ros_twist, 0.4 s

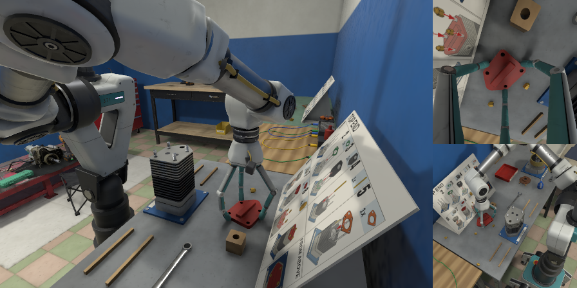R 485 20 13, 0 0 -100, -99 11 0, 84, tips 0 -47 199, 41 24 199, -44 26 199. Camera 611 -451 392, -37 86 -36, 92 39 -2

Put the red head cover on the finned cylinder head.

twist: {linear: {x: -0.002, y: -0.001, z: 0.062}, angular: {x: 0.00, y: 0.00, z: 0.00}}
gripper: {position: 0.070}
thumb: {thumb_x: 0.000, thumb_y: 0.000, thumb_z: 0.000}
index: {index_x: 0.000, index_y: 0.000, index_z: 0.000}
middle: {middle_x: 0.000, middle_y: 0.000, middle_z: 0.000}
